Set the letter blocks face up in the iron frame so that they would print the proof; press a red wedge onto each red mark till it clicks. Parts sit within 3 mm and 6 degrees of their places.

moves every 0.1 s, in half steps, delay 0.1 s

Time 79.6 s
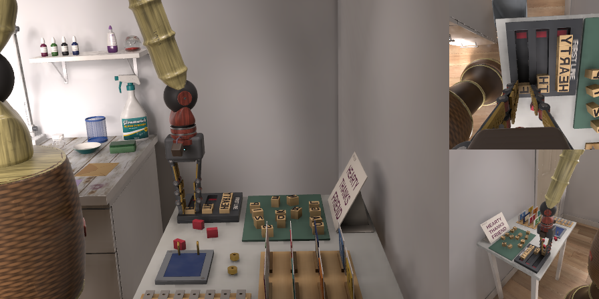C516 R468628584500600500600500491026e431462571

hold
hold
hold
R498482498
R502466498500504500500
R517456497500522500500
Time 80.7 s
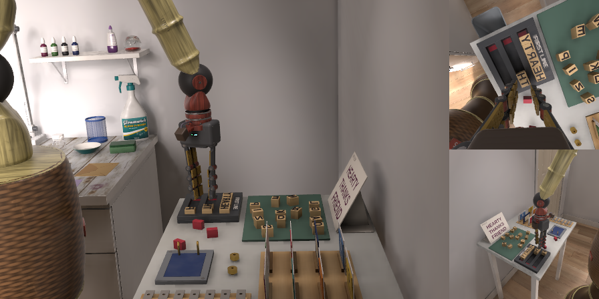C516 R481619582500600499587500450030e431459567

R615496484500596498500
R615496484500596498500
R615496484500596498500
R615498482500598498500
R611502483500596498500
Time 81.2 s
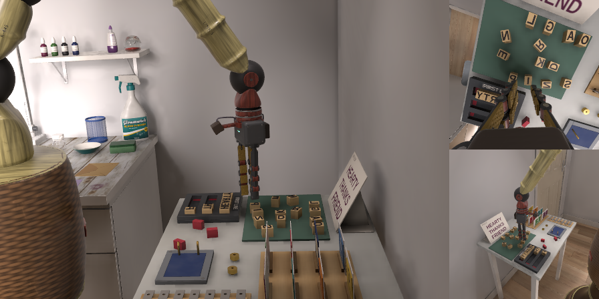C516 R510619578499600500520500402030e445469565

R602508484500588498500
R577516490500570498500
R550520493501552496500
R521514496499528496500
hold
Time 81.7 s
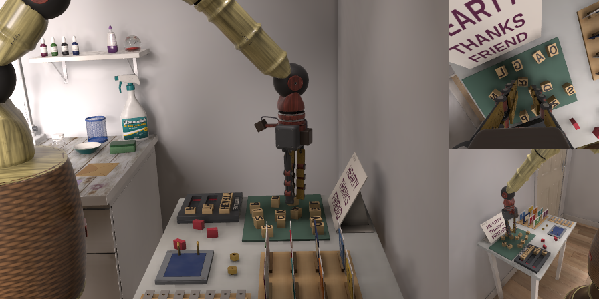C516 R533622575498600500454499411030e457482563

R498496502500500498500
hold
hold
R498508500
R498518500
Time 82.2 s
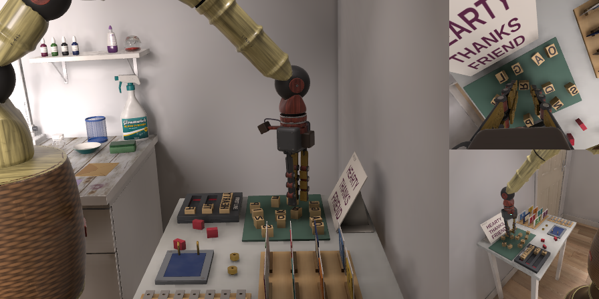C516 R534623575500600500450500413030e457483563

R496522499
R498518500
R498514500
R498510500500500500494
hold
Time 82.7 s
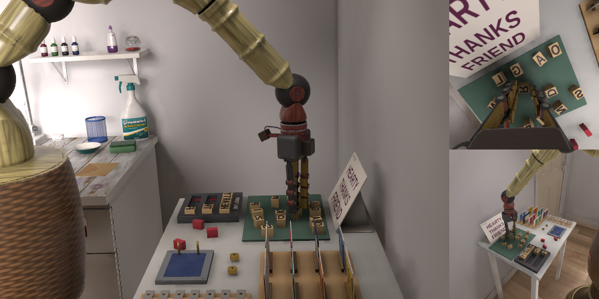C516 R534628575499600500450500413030e459486563

hold
hold
hold
hold
R498494498
R498486498
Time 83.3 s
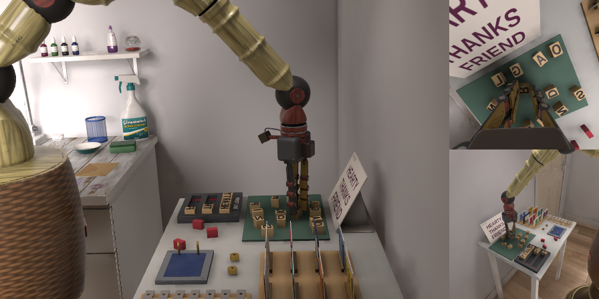C516 R534629575499600500450499413026e459487563

R498476500
R498464500
R494458501500498500500
R477456502500480500500
R456462508500456500500
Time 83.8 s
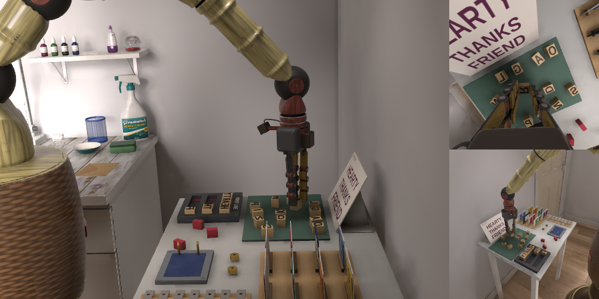C516 R534622575500600500451500413025e457483563

R424472517498432498500
R398482522498414498500
R382490525496406497500
R382494523496404497500
R384498524496402497500
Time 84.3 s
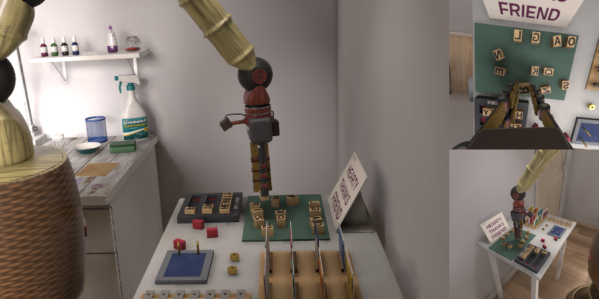C516 R512618580503600499516499401025e445469565

R384498524496402499500
R384498524496404499500
R382498523494404499500
R386502522494406497500
R393508521494412497500
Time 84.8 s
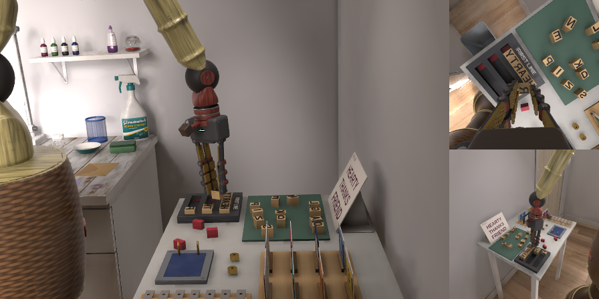C516 R483618587506600499584494447025e430459569

R418516516496430499500
R445520510496450501500
R475514504498472502500
R492504499500490502500
hold
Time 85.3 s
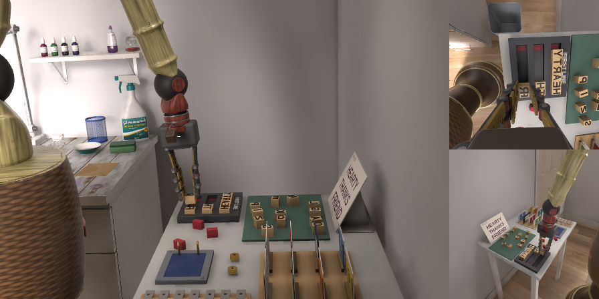C516 R468622590508600498599492492025e423457573

hold
hold
R498510500
R498522500
R498526498
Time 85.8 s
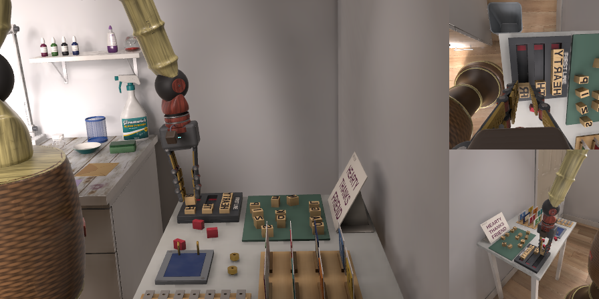C516 R467623590507600499599493491025e424458573

R501520496502500500500
R501514492501500504500
R500510490501500508500
R501508492501500508500
R501504496501500506504
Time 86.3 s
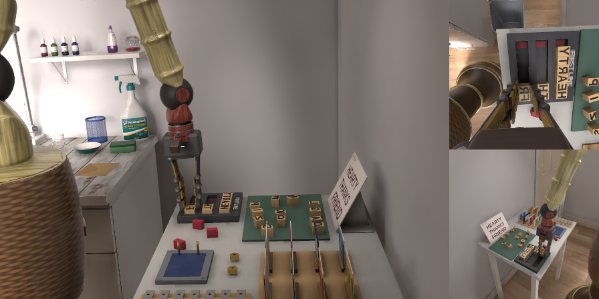C516 R468628589503600499600497491026e429462574

R499500496501500504500
hold
hold
hold
hold
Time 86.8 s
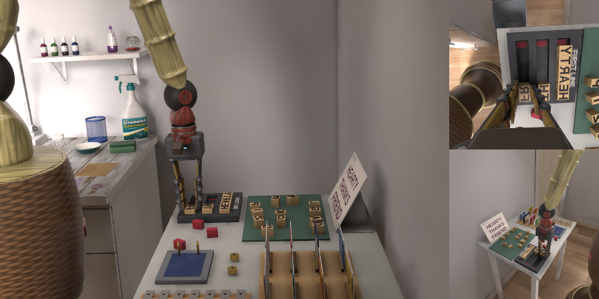C516 R468629589501600500600499491030e431463574

hold
hold
R500482500
R503466496
R522452490500496500500
R545454478500494500500
